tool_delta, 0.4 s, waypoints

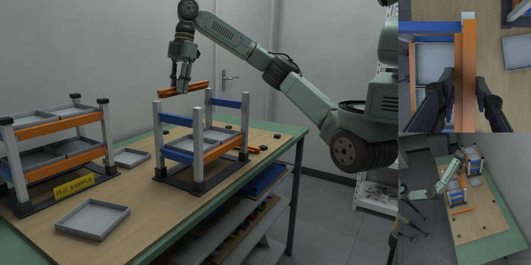R -73 154 948, -15 97 -21, -80 0 60, 26. Base. Camera 461, 0 31 95, 100 1 0

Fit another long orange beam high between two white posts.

R497500514500500499490 B500500500
